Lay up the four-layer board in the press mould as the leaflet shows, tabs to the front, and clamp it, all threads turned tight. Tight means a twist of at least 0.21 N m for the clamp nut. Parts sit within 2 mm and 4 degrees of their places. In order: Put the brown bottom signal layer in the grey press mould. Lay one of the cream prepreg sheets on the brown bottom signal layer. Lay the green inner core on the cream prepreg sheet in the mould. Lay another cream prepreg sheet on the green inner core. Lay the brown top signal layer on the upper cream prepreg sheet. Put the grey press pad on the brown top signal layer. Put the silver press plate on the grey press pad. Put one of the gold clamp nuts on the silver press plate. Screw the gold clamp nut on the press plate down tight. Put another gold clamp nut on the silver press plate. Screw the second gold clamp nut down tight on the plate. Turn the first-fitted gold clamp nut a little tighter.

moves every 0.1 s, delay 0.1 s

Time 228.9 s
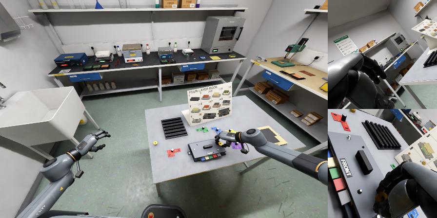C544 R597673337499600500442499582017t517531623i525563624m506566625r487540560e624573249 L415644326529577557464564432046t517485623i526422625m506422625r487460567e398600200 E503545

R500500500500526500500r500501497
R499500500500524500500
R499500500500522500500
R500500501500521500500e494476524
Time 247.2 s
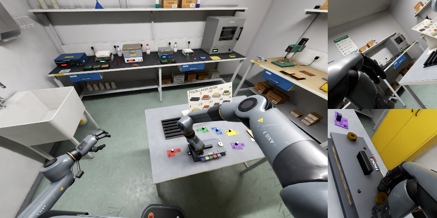C544 R551673327499600500587501450029t516523623i526570624m506569624r487540567e570559303 L415645326529577557464564432046t517485623i526422625m506422625r487460567e398600200 E503545

R500499500499455499500e497484502
R501500499500463499500e504491500
R501500499500479499500
hold
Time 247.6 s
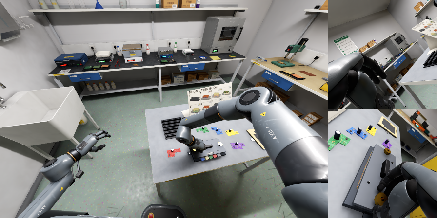C544 R552673326500600499599500510030t516523623i526570624m506569624r487540567e571554303 L415645326529577557464564432046t517485623i526422625m506422625r487460567e398600200 E503545

R500500501500499500500 L500500500
R500500500
hold
Rt501503500i500499500m500498500
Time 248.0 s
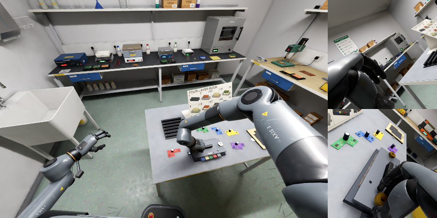C544 R551673326500600499599500513030t516523623i526570624m506569624r487540567e571554303 L415645326529577557464564432046t517485623i526422625m506422625r487460567e398600200 E503545

R499499500t501508500i499493500m500493500
R498499500501500501500t500503500i500497501m500498501
R498499501t501508498i500498499m500499499r500500499
Rt502518494i500495498m500495497r500500497
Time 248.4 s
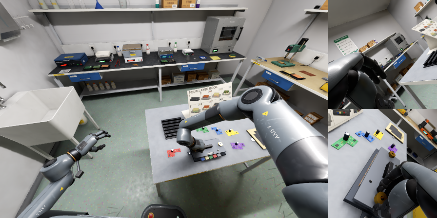C544 R551673327499600500599501512023t517527623i525566625m506566624r487540567e571554303 L415645326529577557464564432046t517485623i526422625m506422625r487460567e398600200 E503545

Rt504529488i499488495m500488494
R501499500500503500500t504529488i499487495m500487494r500500497
R502499500500515500500t504529488i499485495m500485494r500500497
R502499501500529500500t504528489m500485494r500500497
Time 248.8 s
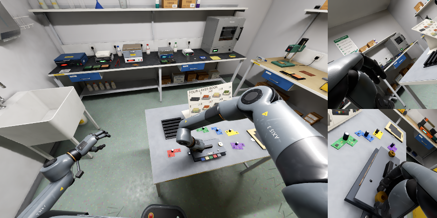C544 R551673327499600500600501503018t517531622i525565623m506565623r487540563e571555303 L415645326529577557464564432046t517485623i526422625m506422625r487460567e398600200 E503545

R502499500500542500500r500500497
R502499500500550500500t504529488i499486496r500500497
R502499500500553500500
R502499499500554501500r500501498
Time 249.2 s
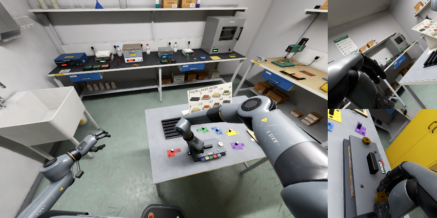C544 R551673327500600500578500437017t516531622i525565624m506565623r487540559e574564301 L415645326529577557464564432046t517485623i526422625m506422625r487460567e398600200 E503545

R502500499500554501500
R501500499500554501500
R501499498500554500500r500501499
R500500498500554500500
